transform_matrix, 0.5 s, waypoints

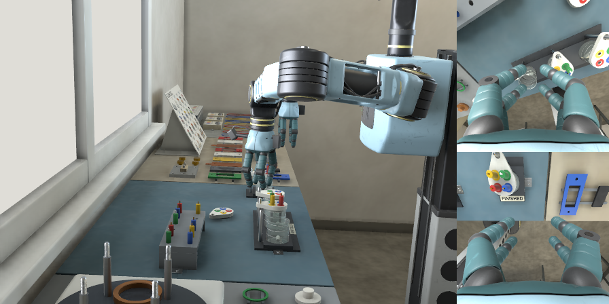R 319 -356 971, 0 0 -100, 9 -100 0, 55, tips 18 -35 131, 19 35 131, -19 36 131, -19 -35 131. L 384 100 953, 0 0 -100, -33 -94 0, 19, tips 19 18 131, 19 -17 131, -19 -18 131, -19 18 131. Base. Camera 325 1374 1313, 11 -97 -22, -99 -12 3
right matrix: 0.996 0.094 0.000 0.319 0.094 -0.996 0.002 -0.356 0.001 -0.002 -1.000 0.971; gripper: 0.055; thumb: 0.018 -0.035 0.131; index: 0.019 0.035 0.131; middle: -0.019 0.036 0.131; ring: -0.019 -0.035 0.131
left matrix: 0.944 -0.329 0.001 0.384 -0.329 -0.944 0.003 0.100 0.000 -0.003 -1.000 0.953; gripper: 0.019; thumb: 0.019 0.018 0.131; index: 0.019 -0.017 0.131; middle: -0.019 -0.018 0.131; ring: -0.019 0.018 0.131
base: 0.000 0.000 0.000

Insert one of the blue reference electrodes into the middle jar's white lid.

right matrix: 0.996 0.094 0.000 0.320 0.094 -0.996 0.001 -0.356 0.000 -0.001 -1.000 0.971; index: 0.019 0.036 0.131; ring: -0.019 -0.036 0.131
left matrix: 0.888 0.461 -0.001 0.504 0.461 -0.888 0.003 0.198 0.000 -0.003 -1.000 0.927; index: 0.019 -0.018 0.131
